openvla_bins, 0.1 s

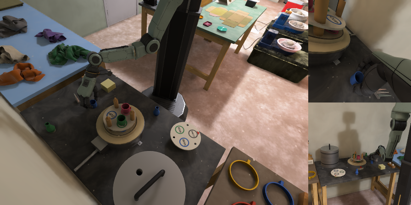R -372 -2 959, -7 63 78, -39 70 -60, 43, tips 20 26 149, 31 87 150, 8 88 150, -13 49 80. Base. Camera 816, 8 -63 -78

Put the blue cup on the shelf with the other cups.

128 128 128 128 128 128 76 128 128 128 128 127 128 128 127 128 128 128 128 128 128 128
